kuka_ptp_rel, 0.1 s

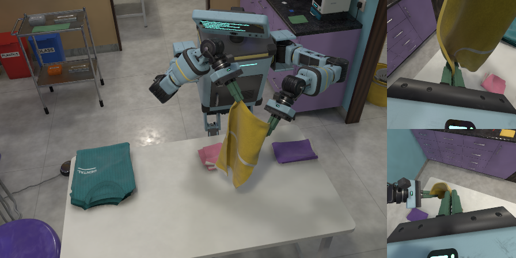R joints 118 26 -49 89 71 -96 23, 576 -117 1355, 64 34 -68, 52 -85 7, 4. L joints 118 28 -84 91 89 -55 0, 591 1 1183, 44 -59 -68, -87 -46 -17, 3. Torso joints 468. Base. Camera 1656 -416 2172, -75 9 -65, 15 99 -5

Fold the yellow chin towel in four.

R: PTP_REL {A1 -0.69, A2 0.53, A3 0.91, A4 0.16, A5 1.82, A6 0.29, A7 -3.00}
R: GRIP(0.0)
L: PTP_REL {A1 1.36, A2 0.32, A3 0.29, A4 -0.29, A5 1.79, A6 -3.40, A7 -2.32}
L: GRIP(2.6)
